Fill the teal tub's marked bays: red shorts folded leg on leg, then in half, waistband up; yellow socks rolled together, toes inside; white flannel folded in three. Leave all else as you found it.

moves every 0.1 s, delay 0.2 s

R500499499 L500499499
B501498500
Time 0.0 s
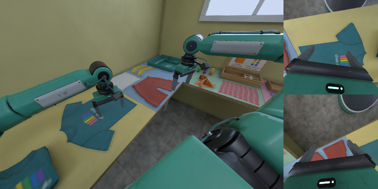C539 R558578364499600500415500447110e631518306 L462597333500600500415500447110e387558280 E467539

B503494500
B505487500
B508480500
B511474500
B513469500
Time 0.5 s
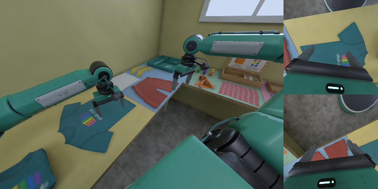C539 R558578365500600500415500447110e631519307 L463596334500600500415500447110e388558281 E467539

B515463500
B517458500
B519453500
B521449499
B523445499
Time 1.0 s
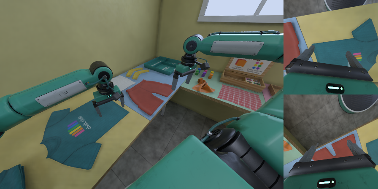C539 R558578365500600500415500447110e631519307 L462597334500600499415500447110e388558281 E467539

B525441500
B526439500
B526437500
R500499498 B526436500
B527434500
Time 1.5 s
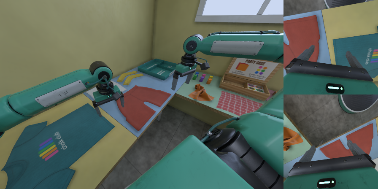C539 R558578364499600500415500447110e631518306 L462597333500600499415500447110e387558280 E467539

B527434500
B527434499
B527435499
B526438500
B525440500
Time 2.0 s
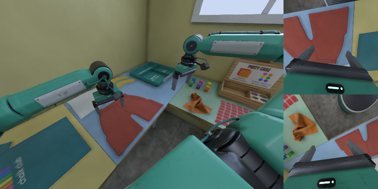C539 R558578364499600500415500447110e628518303 L462597333500600499415500447110e385558277 E467539

L499499498 B523444500
B522447500
B520451500
B518455500
B517460500
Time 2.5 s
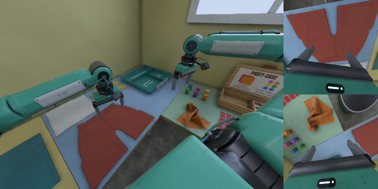C539 R557578364499600500415499447110e630518306 L462597333500600499415500447110e387558280 E467539

B514466500
B512472499
B509478500
B507484500
B504490500
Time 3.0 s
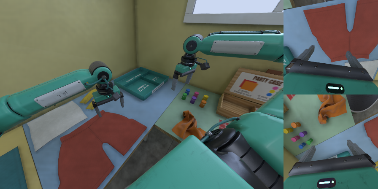C539 R557578364499600500415499447110e629518305 L462597333500600499415500447110e386558278 E467539

hold
hold
hold
hold
hold
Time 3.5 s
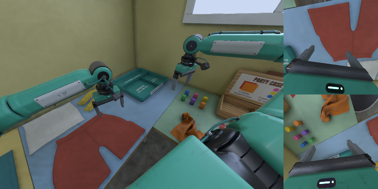C539 R557578364500600500415500447110e631518306 L462596333500600499415500447110e387558280 E467539

hold
hold
hold
R500496499 L500497499
R500490499e499492502 L500490499e501492501
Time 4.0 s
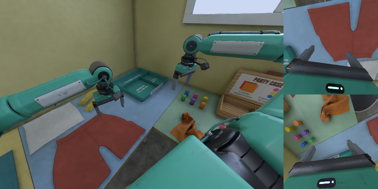C539 R558578364499600500415500447110e631518306 L462597333500600499415500447110e387558280 E467539

R500482498e499483502 L500482499e501483501
R500476498e499478502 L499476498e501478501
R500473498e499478501 L499473498e501477501
R500476499e499480502 L500476499e501479501
R499479499e499481502 L500480499e501480501
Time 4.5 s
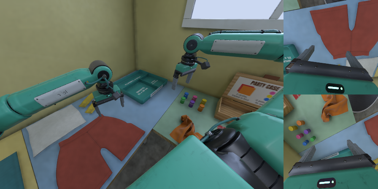C539 R558577364500600500415500447110e631519306 L462595333500600499415500447110e387559280 E467539

R499481499e499482502 L500481499e501482501
R500481498e499482502 L499481499e501483501
R500486498e500483503 L500486498e500485500
R500493498
hold
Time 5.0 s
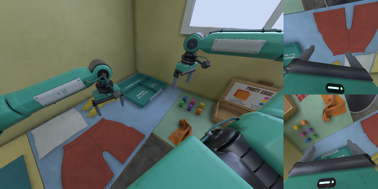C539 R558576364500600500415500447110e630519306 L462595333500600499415500447110e388558280 E467539

hold
hold
hold
E503502
E521511
E550526
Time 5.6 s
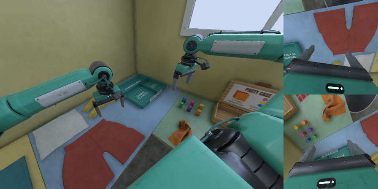C539 R558578364499600500415500447110e631518306 L462596333500600499415500447110e387558280 E467539

E577540
E588546
E575539
E547524
R499499499 L499499499
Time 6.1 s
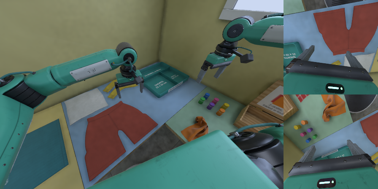C549 R598574341500600500403500477110e648515262 L497593342500600499403500476110e409554315 E485549

hold
hold
hold
hold
hold
R492500499500496500500 L496499500e496495499
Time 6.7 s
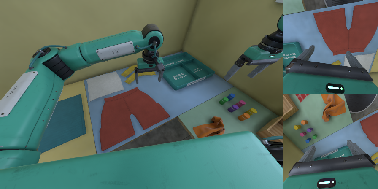C552 R610573329500600500401500488110e651514246 L510592342500600499401500488110e420553326 E492552

R484501499500492500500 L492500500500499500497e492492498
R475503499500488500500 L488501501
R468505499500484500497 L485501502500498500500
R466505499500483500500 L484502503
R466505499500482500500 L484502502500498500496
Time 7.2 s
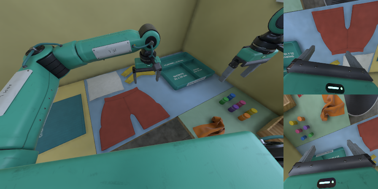C552 R602574330500600500403500474110e651514250 L507592343500600499401500487107e417551325 E492552

R467505499500482501500 L484502502500498500500
R467506498500483501500 L485502502500498500500
R467506497501483500500 L485503502500498500500
R467506496501482500496 L485504502500498500495
R467506495500482501500 L484504502500498500500
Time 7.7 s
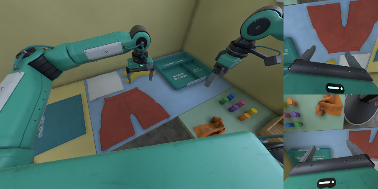C552 R583578330500600499418500443107e646508262 L499593345500600499401500483103e410552323 E492552

R468506495500483501496 L485503502501498500500
R468506494500483501500 L485503502501498500500
R469507493500482501500 L485504501500498500496
R470507492500482500500 L485504501
R470507490500483500500 L485504501500498500500
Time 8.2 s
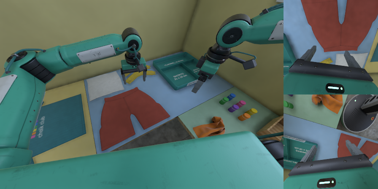C552 R566582328500600500441500419102e638500273 L491596346500600500402500479094e403553321 E492552

R471507489500483501500 L485505501
R472507488500483501495 L485505501500498500496
R474507487500483501500 L486505501500498500500
R474506487500482500497e483497524 L485505501500498500497
R474506487500482500500e485503527 L485506501500498500500
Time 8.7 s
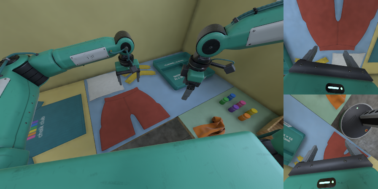C552 R550586323500600500471500404097e628495285 L483599348500600500403500475090e396555318 E492552

R475507488500483501500e488511528 L485506501501498500500
R475508488500483501500e490518531 L486506500500498500500
R475508487500482501495e485514529 L486506500500498500496
R475508487500483500500e479508527 L486506500500498500500
R474507487500483500500e478511528 L485506500500498500497
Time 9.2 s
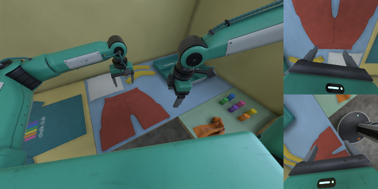C552 R536592316500600500505500400089e620498299 L475604349500600500404500472083e390558315 E492552

R474508487500483501500e477510526 L486507500500498500500
R476508488500484501500e475504521 L487507500500498500500
R485504492500490501500 L492503499
R495501496500496500503
hold
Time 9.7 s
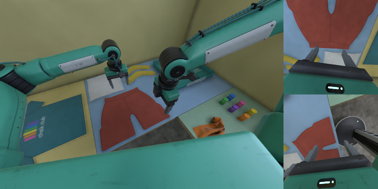C552 R522596310500600500536500407089e606501313 L468608349500600499405500468080e384560311 E492552

R501499499500501500497
hold
R500499500
hold
hold
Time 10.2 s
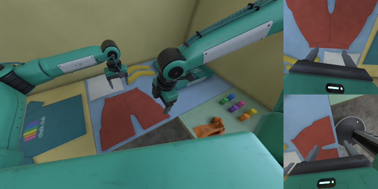C552 R522596310500600500536500407087e605501313 L468607349500600499405500468080e383560311 E492552

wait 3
R500499498
L500498498
hold
L500499499
hold
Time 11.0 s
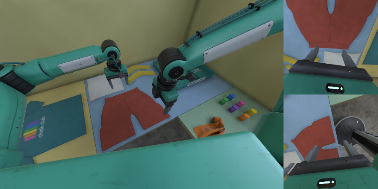C552 R522596310500600500536500407087e606501313 L468607349500600499405500468080e383560311 E492552

R498500498500498500497 L499500499501499500503
R489503494500492500507e492514515 L494503499
R480507489500486500504e489544535 L489506499500498500492
R478508490500485501500e491565542 L487507500
R486505494500491501500e496553529 L489507500500498500500
Re499525511 L493504499
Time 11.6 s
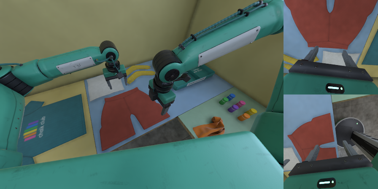C552 R517598308501600500547499412081e603509321 L465609349500600500406500467080e381561310 E492552

L497500498
hold
L500499499
hold
hold
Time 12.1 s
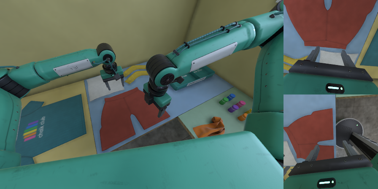C552 R514599306500600500554500416081e601523328 L462611349500600500406500465075e379562308 E492552

hold
R501499500
R502499501501500500500
R504499503501500499500
R507499504502501498500
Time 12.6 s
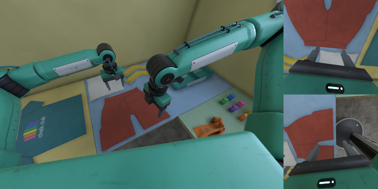C552 R514599307500600500554500416081e602522328 L462611349500600500406500465075e379562308 E492552

R509498506502502498500e506492494
R511497508502502498500e508490492
R514497510503503498500e510490490
R516497511504503497500e511489489
R518496512504503496500e511489489
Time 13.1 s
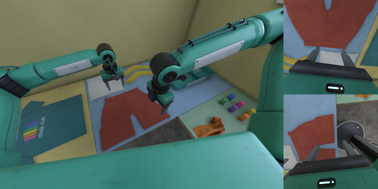C552 R519598310503600503551501414081e605520325 L462611349500600500406500465075e379562308 E492552

R520495513503504496500e513489487
R522494514504505496500e514486484
R525493514504505496500e515486482
R527492513504505496500e517486480
R528491513504506497500e518487478
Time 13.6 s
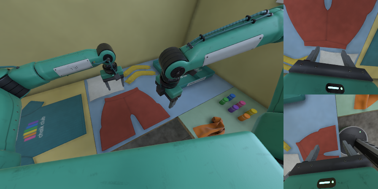C552 R532596319511599510544504410081e613511315 L462611349500600500406500465075e379562308 E492552

R530490513504506497500e518488476
R532490512504507496500e518489475
R533490511504507497500e519490473
R534489509503507497500e520492471
R535489507503508498500e520494470
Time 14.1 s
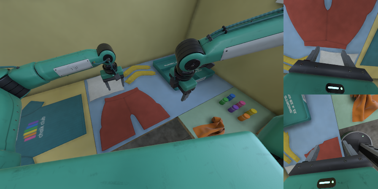C552 R547592325518597514534507406081e622506304 L462611349500600500406500465075e379562308 E492552

R535490505503508498500e521497470
R535490503502507499500e520499469
R535492501502507500500e521502467
R533493499502507501500e520505468
R531495497501507501500e519508470
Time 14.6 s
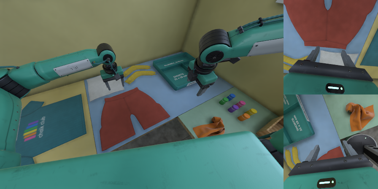C552 R569586329522596516519512403081e637505282 L462611349500600500406500465075e379562308 E492552

R530497496500507502500e519511471
R527499495500506503500e518514472
R523502493500505504500e517517473
R520504492499504505500e516521476
R516506493499502505500e516523479
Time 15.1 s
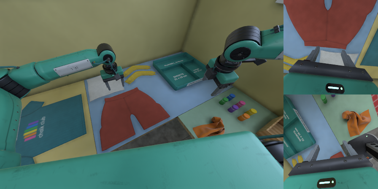C552 R585586327517598514507513401081e649513264 L462611349500600500406500465075e379562308 E492552

R512508493499501506500e514525482
R508510492498500507500e512527485
R504511493498499507500e511529489
R499512494499498507500e510532493
R495512495499497507500e508531497
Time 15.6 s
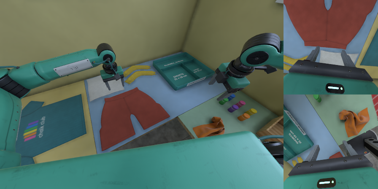C552 R591591323504599511504511401081e657529254 L462611350500600500406500465075e378562308 E492552

R492512496498495507500e506534503
R488512497498493507500e505536507
R485512498499492506500e503536511
R482511499499492506500e501533515
R479510500499491506500e499530519
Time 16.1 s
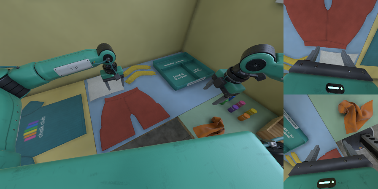C552 R587598322491599508512509401081e660543254 L462611350500600500406500465075e378562308 E492552

R477508500499489505500e497530520
R477507500499489504500e496526523 Le501501501
R476506500500489503500e495521525
R475504501501488503500e493517526
R475502500500487502500e492514528
